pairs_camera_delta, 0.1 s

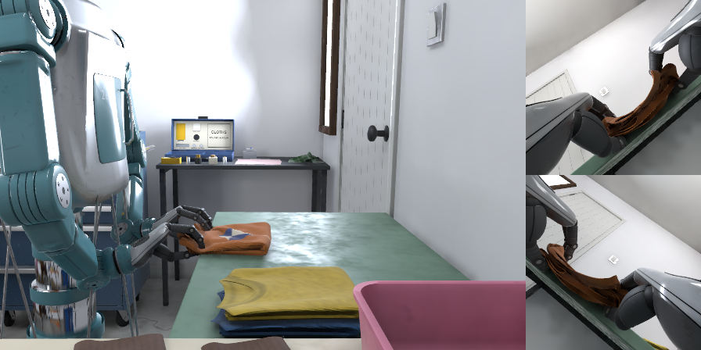R -148 168 988, 91 34 25, 37 -93 -6, 5, tips 17 43 120, 21 63 125, 4 63 124. L -150 148 1125, 91 40 -13, -37 90 21, 17, tips 16 -32 124, 21 -63 125, 4 -65 125. Base. Camera 1097, 1 -99 -15

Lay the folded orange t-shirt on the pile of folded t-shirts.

R: position x=+0 y=-1 z=-1 rotation rx=-0.5 ry=-0.4 rz=+2.5 grip=-5 thumb thumb_x=+1 thumb_y=+10 thumb_z=-4 index index_x=-1 index_y=-14 index_z=-5 middle middle_x=+1 middle_y=-6 middle_z=-2 | L: position x=+0 y=-2 z=+0 rotation rx=+0.5 ry=-0.4 rz=+2.5 grip=-17 thumb thumb_x=+4 thumb_y=-34 thumb_z=-16 index index_x=-1 index_y=+22 index_z=-9 middle middle_x=+0 middle_y=+11 middle_z=-5 | base forward=+0 left=+0 turn_left=+0.0
